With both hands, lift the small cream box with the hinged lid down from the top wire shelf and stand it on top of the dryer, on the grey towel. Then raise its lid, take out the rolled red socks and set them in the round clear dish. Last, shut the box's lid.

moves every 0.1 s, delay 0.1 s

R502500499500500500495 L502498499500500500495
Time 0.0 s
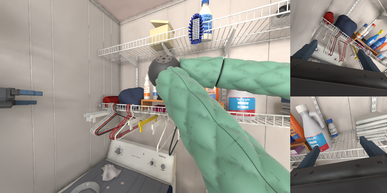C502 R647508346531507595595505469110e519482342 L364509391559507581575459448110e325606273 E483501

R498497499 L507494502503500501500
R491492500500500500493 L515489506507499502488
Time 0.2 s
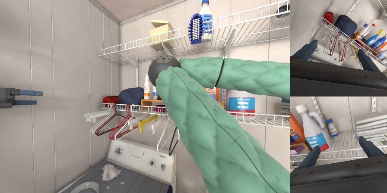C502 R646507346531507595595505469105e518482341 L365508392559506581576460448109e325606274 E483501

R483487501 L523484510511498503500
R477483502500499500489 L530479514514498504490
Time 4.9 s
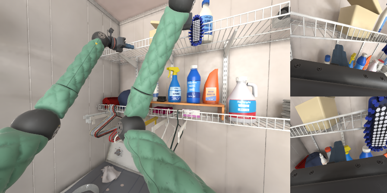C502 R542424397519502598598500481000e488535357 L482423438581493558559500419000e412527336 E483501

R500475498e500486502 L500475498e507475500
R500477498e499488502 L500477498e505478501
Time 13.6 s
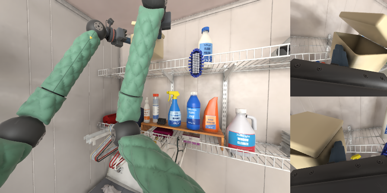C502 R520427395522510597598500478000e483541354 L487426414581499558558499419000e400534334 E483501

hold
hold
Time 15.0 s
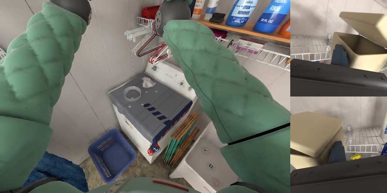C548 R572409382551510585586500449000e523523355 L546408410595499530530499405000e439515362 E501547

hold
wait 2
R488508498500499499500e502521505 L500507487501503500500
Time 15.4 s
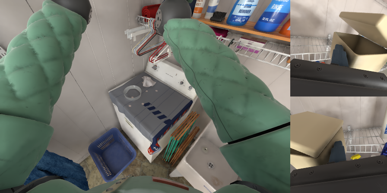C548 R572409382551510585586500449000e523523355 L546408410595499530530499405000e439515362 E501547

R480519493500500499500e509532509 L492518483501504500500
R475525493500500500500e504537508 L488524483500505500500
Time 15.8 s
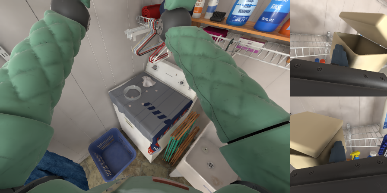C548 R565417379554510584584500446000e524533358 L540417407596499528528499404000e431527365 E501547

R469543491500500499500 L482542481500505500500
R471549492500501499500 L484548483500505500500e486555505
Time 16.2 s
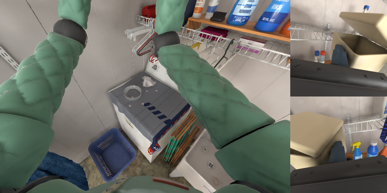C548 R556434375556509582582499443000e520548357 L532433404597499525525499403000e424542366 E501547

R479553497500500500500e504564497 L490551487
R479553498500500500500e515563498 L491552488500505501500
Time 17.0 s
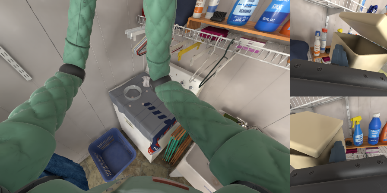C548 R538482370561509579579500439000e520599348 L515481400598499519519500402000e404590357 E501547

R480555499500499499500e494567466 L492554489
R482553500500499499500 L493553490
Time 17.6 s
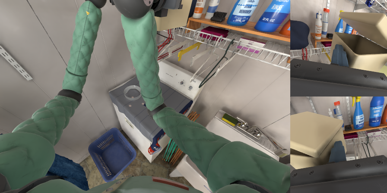C548 R527514368563510577577500436000e519629332 L506513399599499517517500401000e395614344 E501547

R482555501e517551460 L492555490500504501500
R482556501e519548459 L492555490
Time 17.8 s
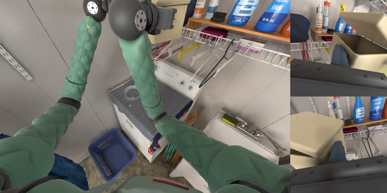C548 R523528367564510576576500435000e523645320 L502527398599499516516500401000e390628334 E501547

R483554501e521543460 L492553490500504501500
R483555500e522540459 L493555490
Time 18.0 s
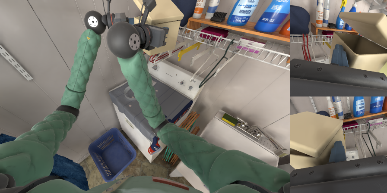C548 R519540366564510576576500435000e527654312 L498539398599499515515500401000e388635326 E501547

R484555500500498499500e523536459 L494555490
R486556501e525533460 L496555490
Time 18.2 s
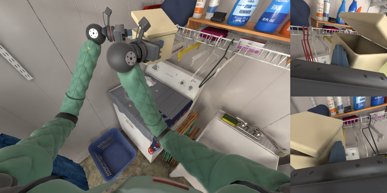C548 R517549366564510576576500435000e529658308 L496548397599499515515500401000e387639322 E501547

R488556502e527530460 L498556491
R490556502500498500500e528527461 L500557491499504501500
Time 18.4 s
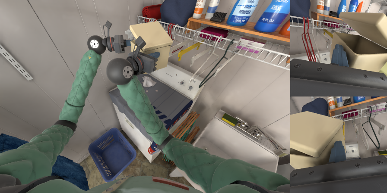C548 R514564365565510575576499435000e536668295 L493563397599499515515501401000e385649311 E501547

R492557502e528524463 L502557491
R495557502e530522464 L504557491
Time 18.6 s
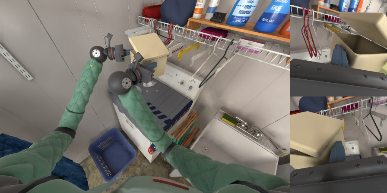C548 R512576365565510575575500434000e541674287 L491575397599499514514500401000e385655303 E501547

R497558502501498499500e528521461 L507558492
R500555502e514520449 L510555492
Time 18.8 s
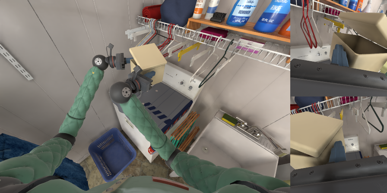C548 R511588365565510575575500434000e547678278 L491588396599499514514500401000e386660296 E501547

R503557503e515518449 L513556493
R507556503e526513461 L516555493
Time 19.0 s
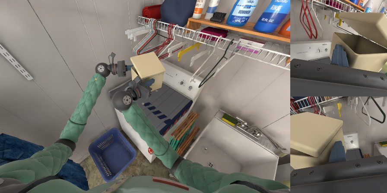C548 R512598365566510575575500434000e547681271 L491597396599499514514500401000e386662293 E501547

R511555504e534509471 L520555493
R513555505e534506474 L522556494
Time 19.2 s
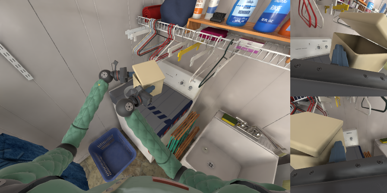C548 R514610365566510575575500434000e553684261 L493609396599499513513500401000e389666288 E501547

R513556504e533505476 L523557495
R511554504e530503480 L521554494
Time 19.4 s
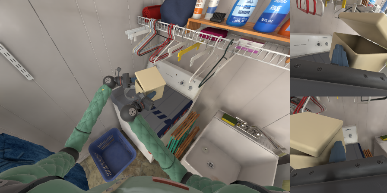C548 R517622365566510575575500434000e559686255 L496621397599499514514500401000e392669284 E501547

R509551504e527501483 L518552493
R507548504e522500486 L516548493
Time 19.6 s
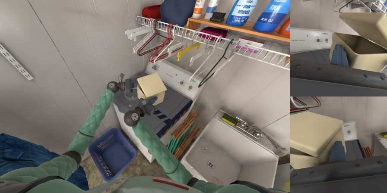C548 R519636365566510575575500434000e567687246 L499635397599499513513500401000e397673278 E501547

R505543504e518500490 L514544493
R504535504e514499494 L513537494
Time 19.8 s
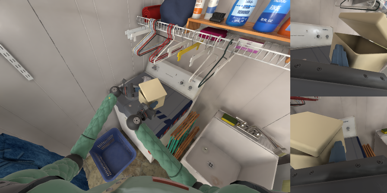C548 R521647365566510575575500434000e571687243 L501645397599499513513500401000e399675276 E501547

R503530504e511499497 L511533494
R501525504e508499499 L510526493
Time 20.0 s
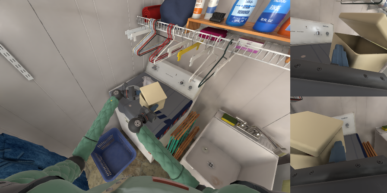C548 R522652365566510575575500434000e572687241 L502651397599499513513500401000e401676275 E501547

R500520503e506499501 L509521493
R499515503 L509517493
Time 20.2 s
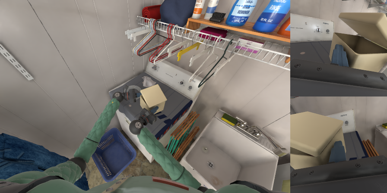C548 R523658365566510575575500434000e574687240 L502657397599499513513500401000e402677274 E501547

R499511504 L508514493
R499510504 L507512493
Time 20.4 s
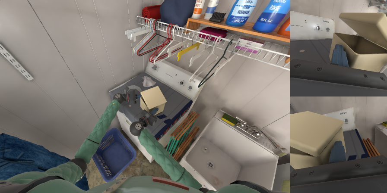C548 R523663365566510575575500434000e575687238 L503662397599499513513500401000e403678273 E501547

R499509504 L507511493500503500500
R499509504 L508511494
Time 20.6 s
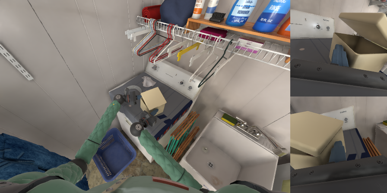C548 R523665365566510575575500434000e575687238 L503663397599499513513500401000e404678272 E501547

R499510504 L508511494
R498510504 L508511493
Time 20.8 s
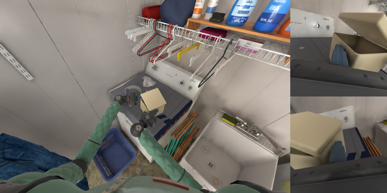C548 R523667366566510575575499434000e575687237 L503666397599499513513500401000e404678272 E501547

R498508503e504499507 L508511493
R498504503
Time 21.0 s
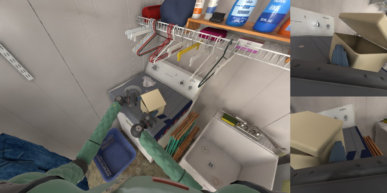C548 R523670366566510575575499434000e575687237 L503668397599499513513500401000e405678272 E501547

hold
L507501493
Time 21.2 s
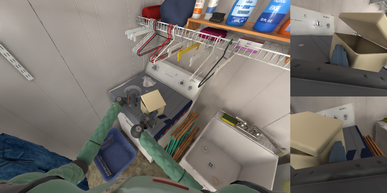C548 R523671365566509575575500434000e576687237 L503670397599499513513500401000e405678272 E501547

hold
L507500494500503502500
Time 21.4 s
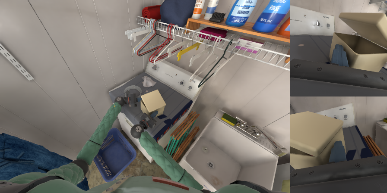C548 R523671366566509575575500434000e576687237 L503670397599499513513500401000e405678272 E501547

R500499501 L505497499501505504500
R502499499 L502495504503508507500
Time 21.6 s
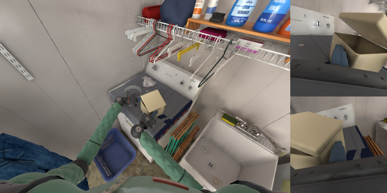C548 R523671366566509575575500434000e576687237 L503670398599500512512501401000e404678274 E501547

R503499497 L499491508505511509500
R504499495 L497488509506511510500e490482538
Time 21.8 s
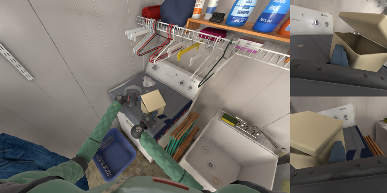C548 R523671365565509575576500435000e577687237 L503669398600503508508503400000e403676277 E501547

R503499495 L500485504506512511500e491482536
R502499496 L504484497507512512500
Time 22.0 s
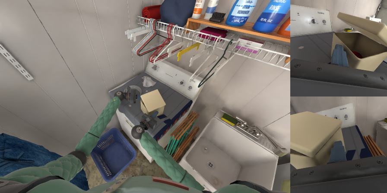C548 R524671364564509576576500435000e578687236 L502667400599510500499508400000e401673283 E501547

L506483494507512513500
L507484493507513513500
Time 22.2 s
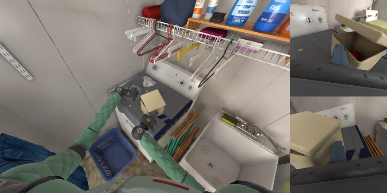C548 R524671364564509576577500436000e578687235 L503663400597521490487513402000e397667293 E501547

L510488490507512512500
L513493487506511510500
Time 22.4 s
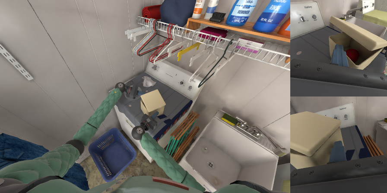C548 R524671364564509576577500436000e578687235 L505660399593531482477517404000e395663299 E501547

L516495483506510510500
L517495480506509510500
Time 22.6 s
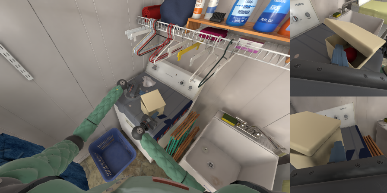C548 R524671364564509576577500436000e578687235 L508659395589539477468519407000e394660302 E501547

L514485482505508509500
L510475486505507508500
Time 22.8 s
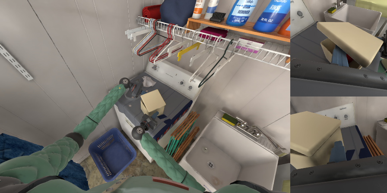C548 R524671363564509576576500436000e578687235 L510659392586545474462520410000e394659304 E501547

L508470487506507508500
L509471485505507509500e502485522
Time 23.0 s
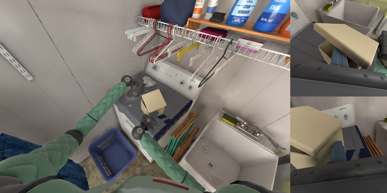C548 R524671363564509576577500436000e578687235 L512654389581551471456521413000e393656308 E501547

L510473483505507510500e505485522
L511473481506508510500
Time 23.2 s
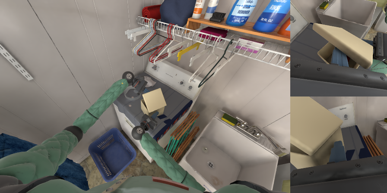C548 R524671363564509576577500436000e578687235 L514647385575559469449521417000e393652314 E501547

L511478479507509510500
L512479476507509510500
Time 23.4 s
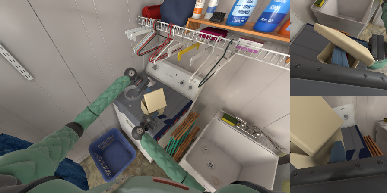C548 R524671363564509576576500436000e578687235 L516643382570564468444521420000e393650316 E501547

L514483475506508510500
L515485473506508511500
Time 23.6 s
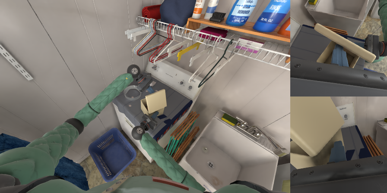C548 R524671363564509576576500436000e578687234 L519638376561572467436521426000e394645322 E501547

R501498498 L515489471506508511500
R502498498 L515493472506508510500
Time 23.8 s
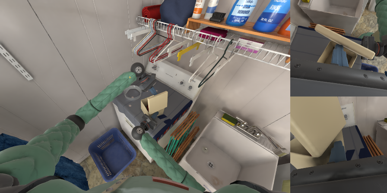C548 R524671363564509576576500436000e578687234 L521636372555577467432519430000e396643325 E501547

R502499497 L512499479506508510500
L507506491506508511511e509482520
